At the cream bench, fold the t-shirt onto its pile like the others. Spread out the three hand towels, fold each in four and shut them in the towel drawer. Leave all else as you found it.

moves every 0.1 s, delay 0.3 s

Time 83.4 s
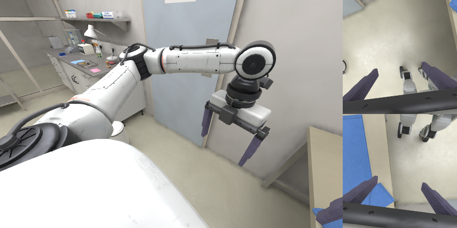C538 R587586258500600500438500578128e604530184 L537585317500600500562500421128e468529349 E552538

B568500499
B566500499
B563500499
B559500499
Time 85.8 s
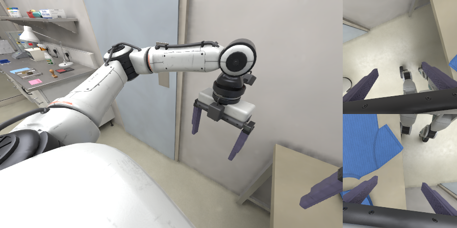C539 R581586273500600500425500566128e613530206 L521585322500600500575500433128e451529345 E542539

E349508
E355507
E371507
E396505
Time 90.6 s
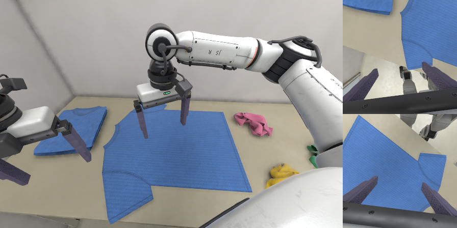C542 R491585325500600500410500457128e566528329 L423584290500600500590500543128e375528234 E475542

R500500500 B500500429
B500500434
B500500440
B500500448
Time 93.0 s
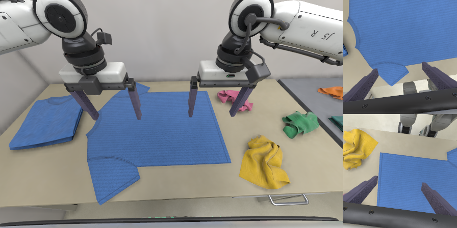C550 R531582320500600500400500499128e600526293 L454582317500600500600500501128e387526286 E500550

hold
R508510495502500500490 L493510485500500500490
R517520491505500500481 L485521469500500500481
R519524489506499500500 L483525465500499500500
R518525489505499500481 L485525467500499500471
R517527491505500500500 L486528469
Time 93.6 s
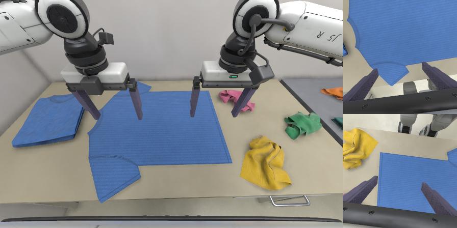C550 R534586319500600502400500500127e605528289 L452585312500600500600500500128e382528282 E500550

R516529491505500500490 L486529471499500500477
R515529491505499500500 L488530472
R514530491506499500491 L489530474500499500491
R513531492506500500500 L490531476
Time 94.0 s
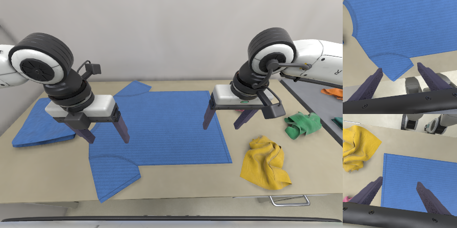C550 R542599314500599512400500499089e614534282 L445598296500600500600500501089e373534273 E500550

R512532492505500500493 L491533478500500500493
R510533493505500500500 L493534482499500500500e493510487
R509531494506500500500 L495525489
R506519496 L498510496
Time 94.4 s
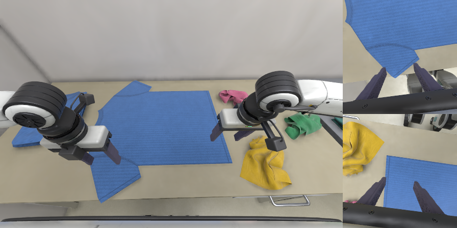C550 R548611311499598520400500498073e620541274 L441611287500600500600500502073e368540264 E500550

R502506498
hold
L500500500
R500502500500500500496 L500502499500500500496
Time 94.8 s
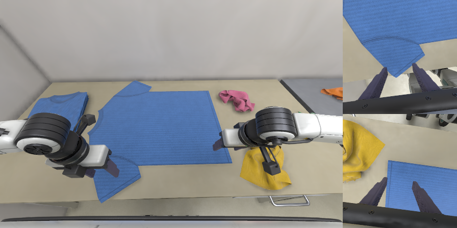C550 R551622308499597526400500498073e623545270 L439619283500600499600500502073e367542262 E500550

R502512499502500500500 L498513495497500500500
R504522497503500500491 L496526490495500501492
R505526496504500500500 L496531488495500500500
R505527496504500500487 L496531488494500500495
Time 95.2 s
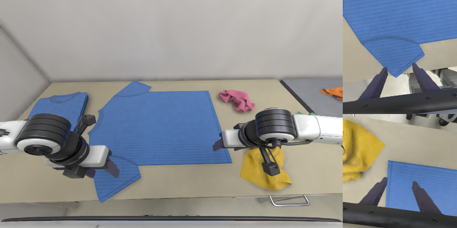C550 R551624308499596527400500498073e623546269 L439622282500600497600500502069e367543262 E500550

R505526496504500500500e501509495 L496530488494500500500
R505524497504500500500e500508496 L497528489495500500500
R503515498 L498517493
hold
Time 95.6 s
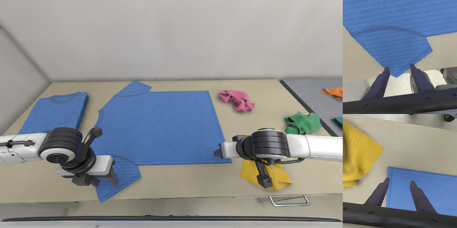C550 R554637306499594533400500498060e624551267 L437637276500599487600501502060e368548262 E500550

L500500500500500500500
hold
R500500500
R499503500 L500503500
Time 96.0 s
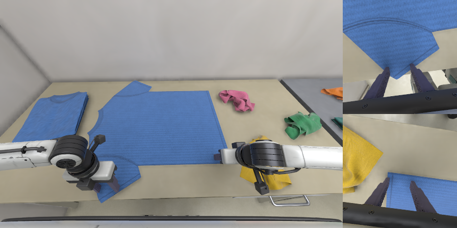C550 R554640306499594534400500498060e624552266 L437640274500599486600501502060e368550262 E500550

R499506500 L500507500
R499508500 L500508501
R499507500 L500507501
R499505499
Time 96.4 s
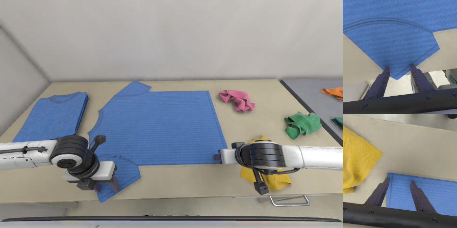C550 R554641306499594534400500498060e623553266 L437642274500599486600501502060e369551263 E500550

hold
hold
R500505499
R500505499499500500490 L500504501500500500490
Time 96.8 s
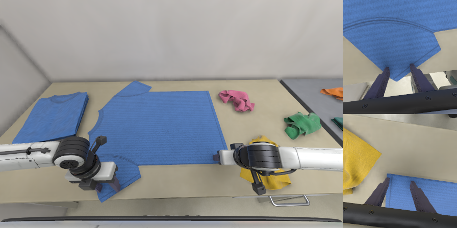C550 R554642306500594535400500498060e623554267 L437643275500599486600500502059e369551263 E500550

R500504499499500500490 L500503501499500500490
R500503499499500500490 L499503500499500500490
L499503500500500500490
R500503500499500500492 L499503500500500501492
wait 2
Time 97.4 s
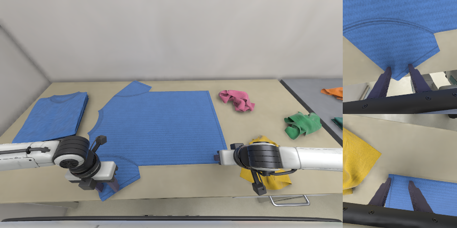C550 R554642306500594534400500498050e623554267 L437642275500599486600500502050e369551263 E500550

L499502500499500500503
R500503500500500500492 L499502500499500500492
hold
hold
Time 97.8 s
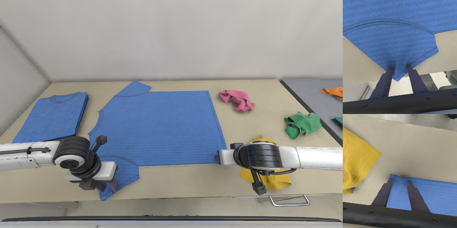C550 R554642306500594534400500498036e623553267 L437642275500599486600500502042e369551263 E500550

hold
R501503499499500500492 L499503499500500500492
hold
hold
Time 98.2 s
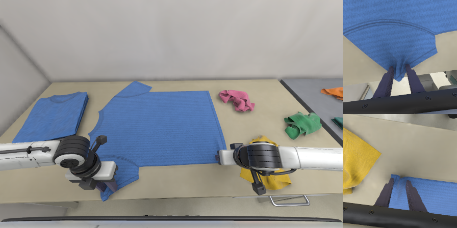C550 R553642306499594534400500497035e623554267 L437642275500599486600500502035e369551263 E500550

R501503500500501500492 L499502499499499501493
hold
L499503500500500500500
R500503499499500500492 L499503500500500500490
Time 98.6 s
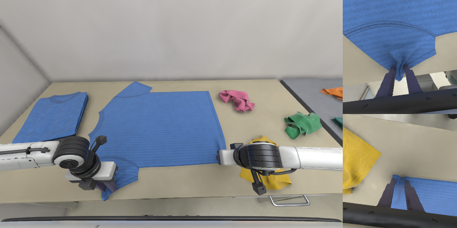C550 R554642306500594535400500498020e623554267 L437642275500599486600501502021e369551263 E500550

L499502499500500500490
L499502499499500500503
hold
hold
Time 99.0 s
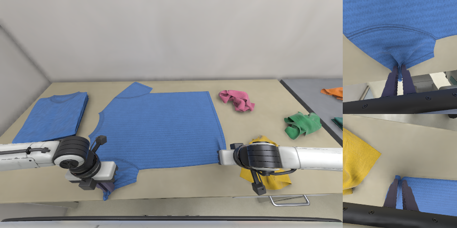C550 R553642306500594534400500498013e623554267 L437642275500599487600500502011e369551263 E500550

R501503500500500500495 L499503499500500501493
hold
hold
hold
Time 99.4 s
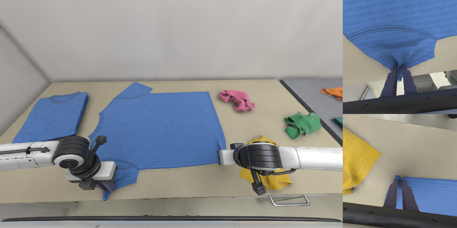C550 R553642306500594535400500498007e623554267 L437642275500599487600500502015e369551263 E500550

hold
hold
hold
hold
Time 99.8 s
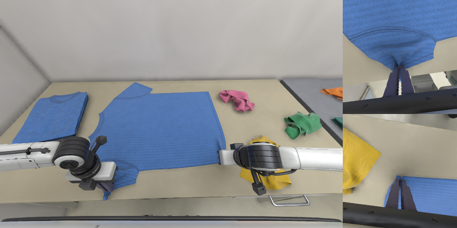C550 R553642306499594535400500498007e623554267 L437642275500599487600500502007e369551263 E500550

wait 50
R501498500499500500500 L499495502e499494502
R500494501498500500500 L499487505
R500491503498500500495 L500482506
R500489503498500500500 L500481506
R501489503 L499482507
R501490502499500500500 L499484506
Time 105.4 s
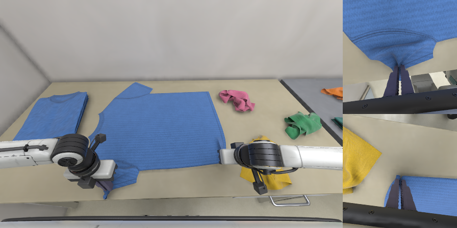C550 R553640306499594533400500498006e623552267 L437638276500599486600501502006e369549263 E500550

R500494501 L500490503
L500497501
hold
hold
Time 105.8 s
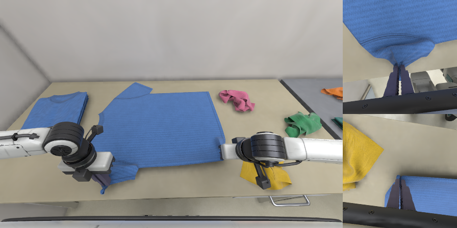C550 R553635307499595531400500498004e624550267 L437631279500599486600501502006e368546263 E500550

hold
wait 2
R500495504498500500500 L501489509
R499490508496500500500 L503478519
R498488510496500499500 L504475524
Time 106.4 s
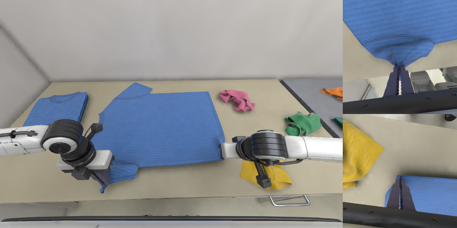C550 R553635307499595531400500498004e624550267 L437631279500599486600501502006e368546263 E500550

R498489510496500499500 L503477525500500500495
R498490511496500500500 L503479525
R498492512496500500500 L503482525
R498493513496500500500 L502485527e508492513
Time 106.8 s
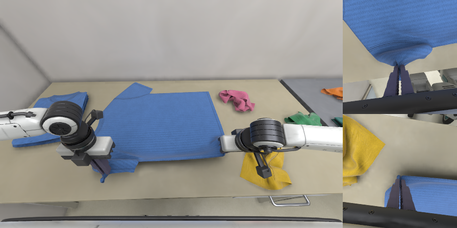C550 R553630312500597524400500498004e622547270 L438619290500599486600501502006e370543268 E500550

R499494513496500500500 L501486528501500500500e509491513
R499494513496500500500 L502487529
R499495514495500500500 L502488530502500500500
R498495516495500500500 L501489532503500500500
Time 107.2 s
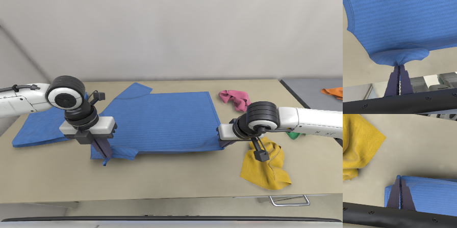C550 R552627317500598518400500498004e620545274 L439612302500599487600501502004e374539273 E500550

R498496516495500500500 L501491532
R499497515496500499500 L501493532502500500500
R499499515496500500500e489497512 L500496532503500500500
R499500515495500500500e489497512 L500500532504500500500
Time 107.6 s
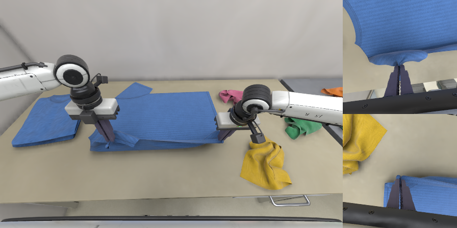C550 R551625324500600510400500498004e616544279 L440608316500599489600500502004e378538279 E500550

R499502515494500500500e487499513 L501504532504500500500
R499504515494500500500 L500508532503500501500
R499506515495500500500 L500511532503500500500
R499508514495500500500 L500514531504500500500
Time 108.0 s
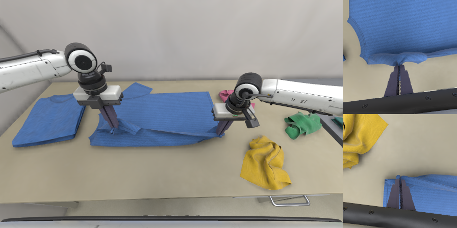C550 R551625330500600503400500498004e611544285 L440608329500600493600500502004e383538284 E500550

R499508514494500499500 L500516530504500500500
R499508513494500499500 L501517528504500500500e513503510
R499508512495500500500 L500517526504500500500e512503509
R500509511496500500500 L500518524e512509507
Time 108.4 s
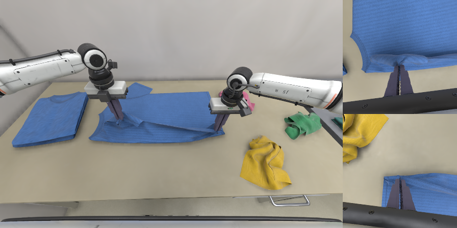C550 R550628336500600493400500498004e603546290 L440614343500600497600500502004e389541289 E500550

R500509510496500500500 L500521522503500500500e513511508
R499511510497500500500 L501524522
R499512509497500500500 L501526521503500500500
R500512509496500499500 L500527519503500500500
